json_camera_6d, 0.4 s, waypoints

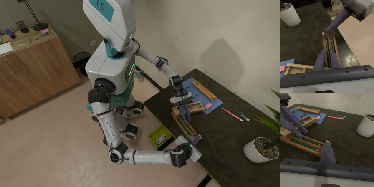R 331 260 802, 64 -8 77, 64 60 -47, 0. L 295 165 873, 31 93 17, -90 35 -26, 20. Base. Camera 855, -2 -61 -79
{"right": {"position": [0.331, 0.260, 0.802], "rotation": [0.420, -0.796, -0.436, 0.645, 0.600, -0.474], "gripper": 0.000}, "left": {"position": [0.295, 0.165, 0.873], "rotation": [0.298, 0.074, -0.952, -0.902, 0.348, -0.255], "gripper": 0.020}, "base": [0.000, 0.000, 0.000]}

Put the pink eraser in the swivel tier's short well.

{"right": {"position": [0.331, 0.262, 0.805], "rotation": [0.426, -0.796, -0.429, 0.647, 0.600, -0.470], "gripper": 0.000}, "left": {"position": [0.347, 0.120, 0.881], "rotation": [0.342, 0.055, -0.938, -0.869, 0.398, -0.293], "gripper": 0.060}, "base": [0.000, 0.000, 0.000]}
